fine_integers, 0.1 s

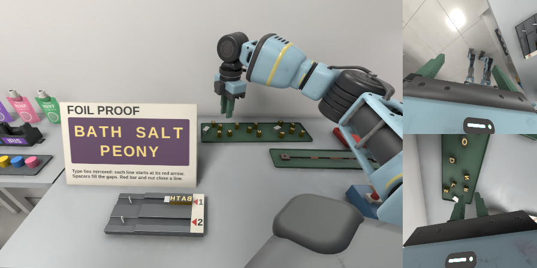R 568 -477 918, 0 1 -100, -97 25 0, 23. L 380 209 1106, -1 0 -100, 0 -100 0, 110. Base. Head -40 38. Camera 203 -56 1250, 60 -51 -61, -65 -76 0
56789,-47666,91787,-19238,24739,190,2270,38003,20878,110649,-31400,-21,86,11000,0,0,0,-7011,6595

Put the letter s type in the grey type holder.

61257,-48885,88421,-15819,27000,36,2270,38029,20902,110625,-31406,-23,104,11000,-27,-1,-1,-6990,6592
